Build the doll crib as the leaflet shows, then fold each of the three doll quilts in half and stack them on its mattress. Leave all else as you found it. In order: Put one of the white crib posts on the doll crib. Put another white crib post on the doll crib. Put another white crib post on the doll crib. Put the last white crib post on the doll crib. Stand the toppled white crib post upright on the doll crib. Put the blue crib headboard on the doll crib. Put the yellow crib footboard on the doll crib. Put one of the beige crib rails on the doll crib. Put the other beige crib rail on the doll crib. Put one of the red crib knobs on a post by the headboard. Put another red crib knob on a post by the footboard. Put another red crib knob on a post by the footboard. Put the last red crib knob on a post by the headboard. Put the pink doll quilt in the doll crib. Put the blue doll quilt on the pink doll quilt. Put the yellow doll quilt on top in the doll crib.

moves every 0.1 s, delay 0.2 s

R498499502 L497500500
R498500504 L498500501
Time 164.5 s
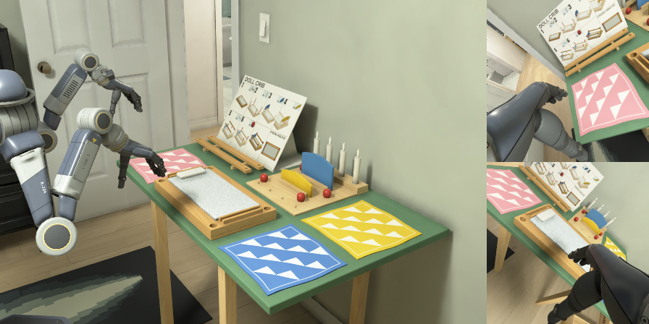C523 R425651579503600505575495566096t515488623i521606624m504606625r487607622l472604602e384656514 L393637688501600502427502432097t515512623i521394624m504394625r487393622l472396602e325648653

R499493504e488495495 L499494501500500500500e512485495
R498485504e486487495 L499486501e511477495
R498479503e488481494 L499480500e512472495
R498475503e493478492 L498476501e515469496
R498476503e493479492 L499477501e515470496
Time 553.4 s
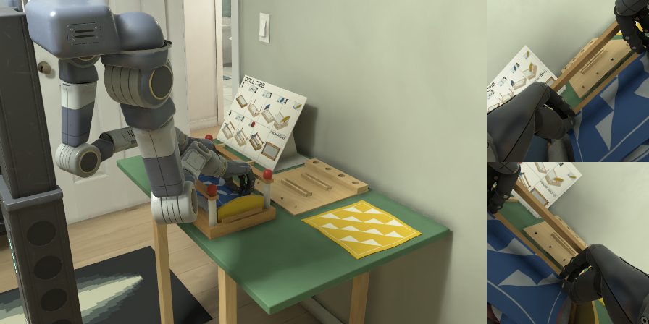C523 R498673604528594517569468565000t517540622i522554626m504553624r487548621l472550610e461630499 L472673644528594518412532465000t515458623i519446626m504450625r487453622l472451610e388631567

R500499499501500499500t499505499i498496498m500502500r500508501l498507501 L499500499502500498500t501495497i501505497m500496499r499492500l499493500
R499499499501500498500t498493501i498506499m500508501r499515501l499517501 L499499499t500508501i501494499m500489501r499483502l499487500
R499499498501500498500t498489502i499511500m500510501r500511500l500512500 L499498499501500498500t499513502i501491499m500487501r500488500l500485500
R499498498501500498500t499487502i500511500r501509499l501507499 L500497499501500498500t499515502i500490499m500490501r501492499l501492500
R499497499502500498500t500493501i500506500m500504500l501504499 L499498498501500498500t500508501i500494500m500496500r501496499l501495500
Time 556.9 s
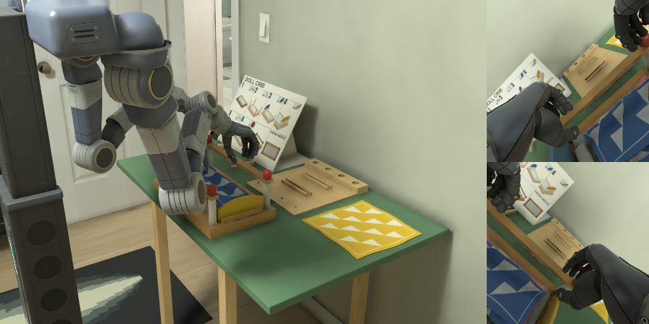C523 R497644600514599508573485567032t515523624i521570626m504571625r487571622l472573610e465627506 L471644640513599508409516463033t515477624i521429625m504429625r488429622l472426610e396632574

R536497494499499502500 L536496494499499501500
R542496494499499502500 L541496493499499502500
R544496494499499502500 L543497492499499502500
R543497494 L543497492499499501500
R543498493500499501500 L542498492499499501500
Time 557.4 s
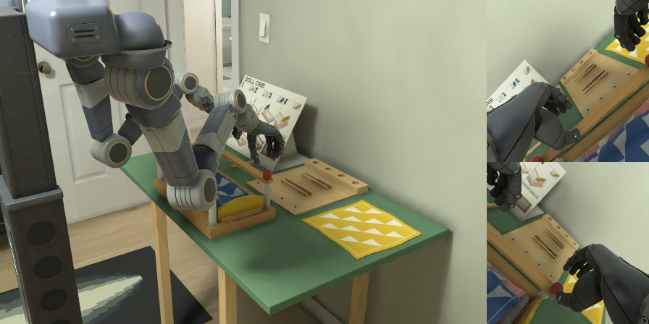C523 R517643598510599506572488569038t515520624i521573626m504574625r487574622l472576609e470626507 L490643637510599507409512461038t515480624i521427625m504427625r488426622l472424610e406630581

R543500492499499502500e522490504 L542499492499499501500
R543502492 L542501492499499501500
R543504492499499501500 L542504492499499501500
R543506492499499502500 L541506491499499502500
R542507492499500502500 L541507490499499502500
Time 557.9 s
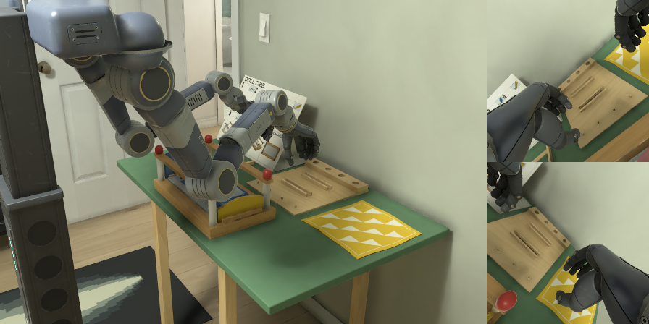C523 R541643594507600504571492570038t515520624i521573626m504574625r487574622l472576609e480621510 L514643633507600504409508459038t515480624i521427625m504427625r488426622l472424610e422625588

R542509491499500502500 L540509490498499502500
R541510491499499502500 L539510490
R538509491499499502500 L537510491499500501500
R534509492499499501500 L534509492499499501500
R527507494499500501500 L527507493499499501500
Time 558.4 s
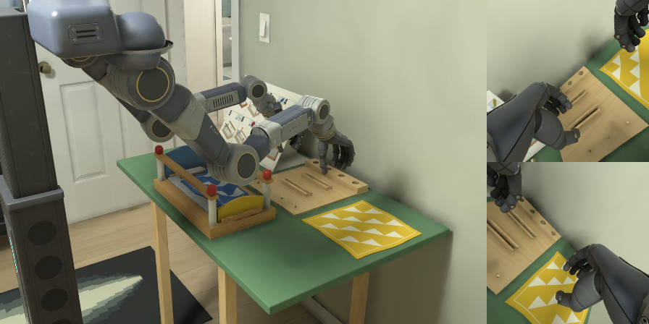C523 R565649590502600501570498571038t515520624i521573626m504574625r487574622l472576609e492612513 L537649628502600501409503458038t515480624i521427625m504427625r488426622l472424610e438615591

R520505495 L520506494
R513503496 L512503497
R507501498 L506501498500500500500
hold
hold
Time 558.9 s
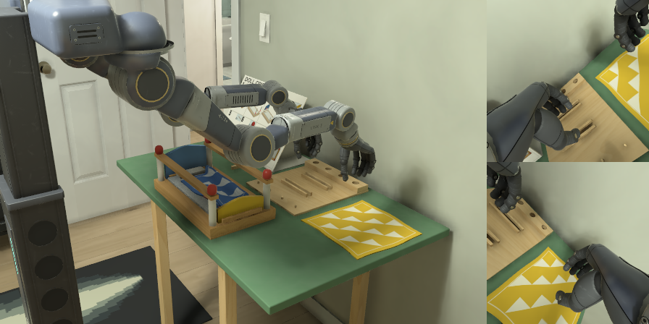C523 R578653587500600500570500572038t515520624i521573626m504574625r487574622l472576609e501603516 L550652625500600500410500457038t515480624i521427625m504427625r488426622l472424610e450603592

hold
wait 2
R498499500 L498499500
L498499501
hold
R498499500
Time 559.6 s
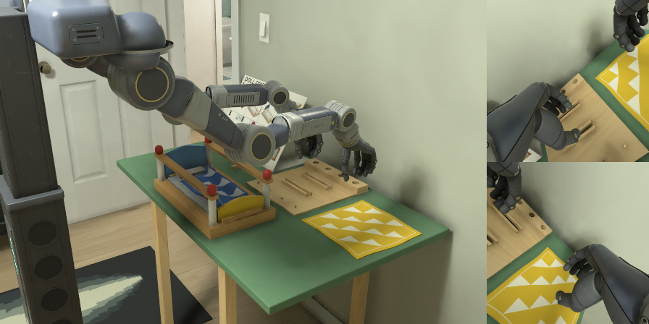C523 R578653587500600500570500571038t515520624i521573626m504574625r487574622l472576609e501602516 L550652625500600500410500457038t515480624i521427625m504427625r488426622l472424610e451602592

L498499499
hold
B502496497
B508485489
B514472480
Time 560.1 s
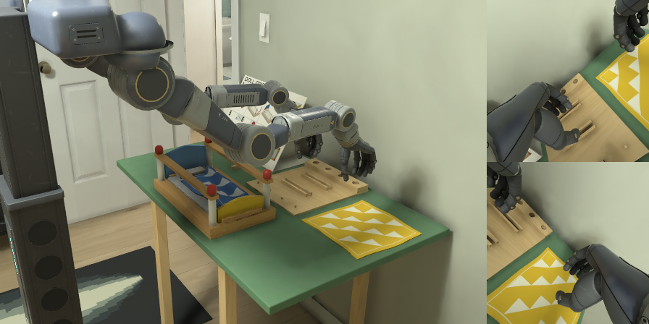C523 R578653587500600500570500571038t515520624i521573626m504574625r487574622l472576609e501602517 L550652625500600500410500457038t515480624i521427625m504427625r488426622l472424610e451602592

R504501495500500501500 B517464475
B517465475
B513474481
B506488492
R490495506
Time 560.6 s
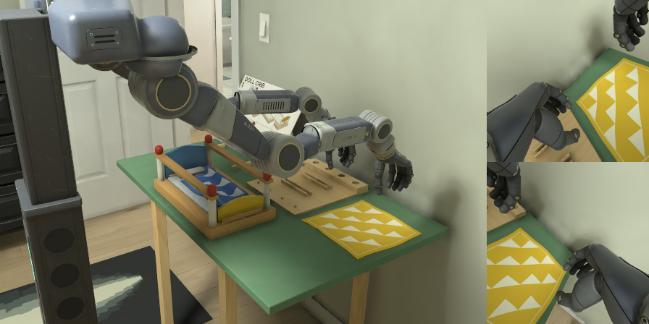C523 R600653562499600500576501566038t515520624i521573626m504574625r487574622l472576609e515601501 L575653603499600500407499464038t515480624i521427625m504427625r488426622l472424610e470602580

hold
hold
hold
hold
L502500497500500500500
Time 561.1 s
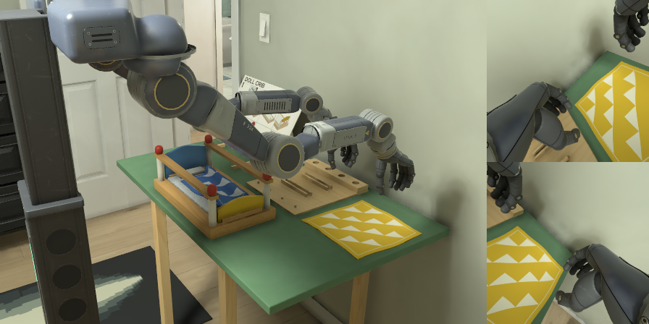C523 R598652563500600499576500565038t515520624i521573626m504574625r487574622l472576609e517602498 L574652603500600499407500465039t515480624i521427625m504427625r488426622l472424610e473603578

hold
hold
L496498501
L498499500
R499503499e502501502 L500504499e503500501
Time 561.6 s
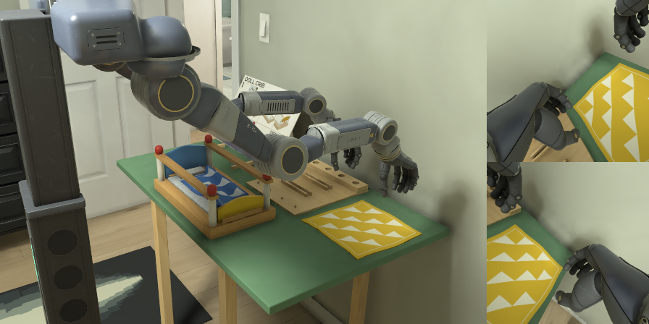C523 R599652561500600500576500565038t515520624i521573626m504574625r487574622l472576609e517602498 L575652602500600500406500465039t515480624i521427625m504427625r488426622l472424610e473602578

R499510499e502508502 L500510499e502507501
R499517499e502514502 L499516500e502515501
R499522500e502517502 L498521500e502518501
R498524500e501518502 L498525500e502518501
R498521500e501517502 L498522500e502517501
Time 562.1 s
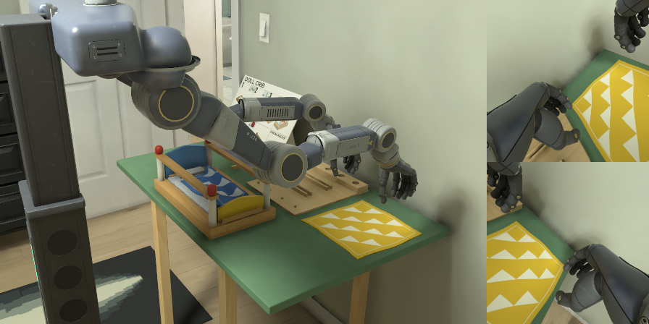C523 R600659561500600500576500565038t515520624i521573626m504574625r487574622l472576609e517606498 L575658602500600500406500465039t515480624i521427625m504427625r488426622l472424610e473606578

R498519499e502517501 L498518500e502517500
R499519499e502517501 L498519499e502517500
R499519499e501517502 L498519499e502517501
R499518500e501517502 L499519500e502517501
R498518500e502518501 L499519500e502517501
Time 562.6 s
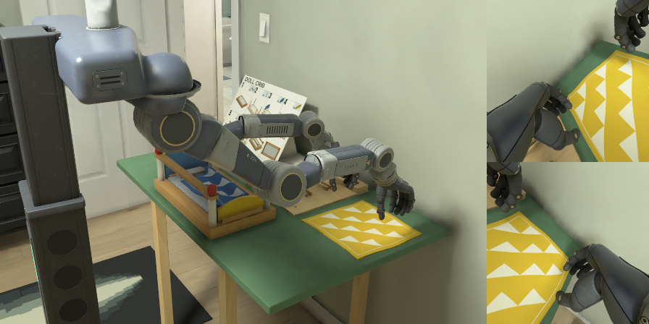C523 R599671561500600500576500565038t515520624i521573626m504574625r487574622l472576609e517617498 L575671602500600499406500465039t515480624i521427625m504427625r488426622l472424610e473618578

R498518499e501518501 L498518499e502518501
R499517499e501517501 L498516499e502517501
R498513500e502517501 L499513500e502517501
Re502510501 L499506500e502510501
R499500499
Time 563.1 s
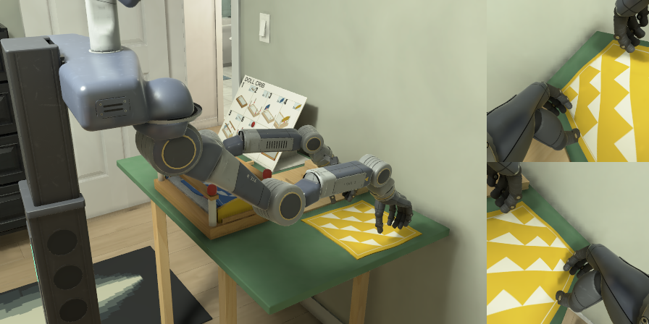C523 R599682561500600500576500565038t515520624i521573626m504574625r487574622l472576609e517628498 L575682602500600499406500465039t515480624i521427625m504427625r488426622l472424610e473629578

hold
hold
hold
R499504499 L499505499
R499509498 L499509499
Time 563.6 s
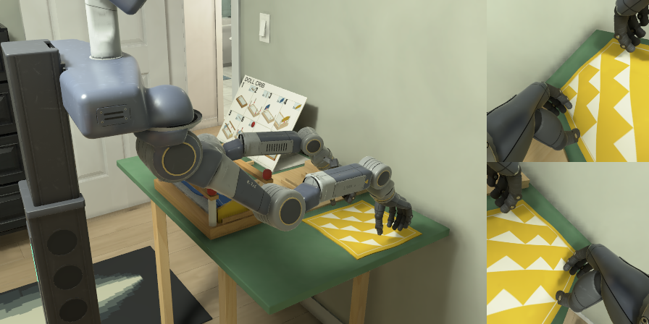C523 R599682561500600500576500565038t515520624i521573626m504574625r487574622l472576609e517631498 L575682602500600500406500465039t515480624i521427625m504427625r488426622l472424610e473632578

R499510498 L500510498
R499510498 L500509498
R499509498 L500509498
R499509497 L499509499
R499505498 L498505499
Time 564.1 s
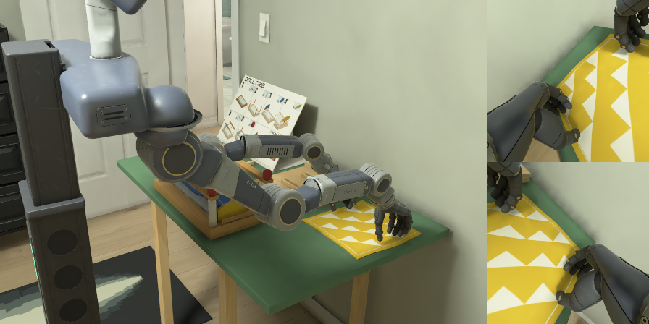C523 R600688561500600499576500565038t515520624i521573626m504574625r487574622l472576609e517632498 L576687601500600499406500465039t515480624i521427625m504427625r488426622l472424610e474632578

hold
L499499500501500500500
hold
hold
hold
